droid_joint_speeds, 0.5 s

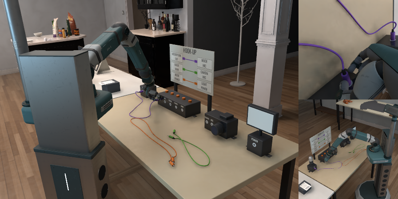R joints 11 62 84 5 -80, 688 -148 41, 19 -64 -75, 56 70 -45, 13, tips 18 27 107, 17 66 108, 6 44 67. Torso joints 695. Base. Camera -913 -638 672, 89 31 -35, 31 -95 -6

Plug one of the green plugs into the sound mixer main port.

[-0.05, -0.33, 0.60, -0.57, 0.08, 0.89, -0.001, 0.002, 0.000, 0.000, 0.000, 0.000, 0.000, -0.002, 0.009, 0.000, 0.000, 0.000, 0.000]
